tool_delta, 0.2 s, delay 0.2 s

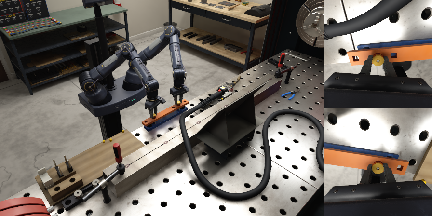R -80 1048 1360, 1 100 0, -58 0 -81, 28. L 89 1050 1502, 0 100 0, -87 0 -49, 28. Base. Camera 1988, -1 59 81, 100 2 0

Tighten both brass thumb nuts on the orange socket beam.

R499501500500500500515 L500499500500500499514 B500500500
